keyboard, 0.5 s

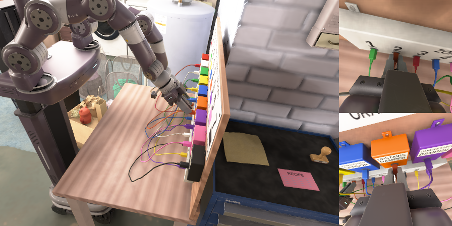R 122 517 667, 69 71 -12, -17 0 -99, 13. L 173 681 944, 69 71 -12, -17 0 -99, 13. Base. Camera 769, 5 63 77, 100 -8 0

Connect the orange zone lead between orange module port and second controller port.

R> z17 L> z17 B -1 0 0.0
